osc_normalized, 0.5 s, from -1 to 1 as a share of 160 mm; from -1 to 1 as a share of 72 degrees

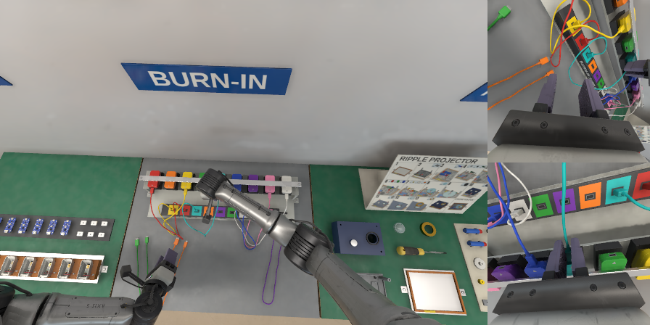R 391 97 142, 0 -1 -100, 5 100 -1, 11. L 174 261 153, 72 -1 -69, 50 -68 53, 38. Base. Head 0 69. Camera 216 0 942, 36 0 -93, 0 -100 0

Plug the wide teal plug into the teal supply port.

[0.006, -0.001, -0.001, 0.000, 0.000, 0.000, 0.50, 0.000, 0.000, 0.000, 0.000, 0.000, 0.000, 0.19, 0.000, 0.000, 0.000, 0.000, 0.000]
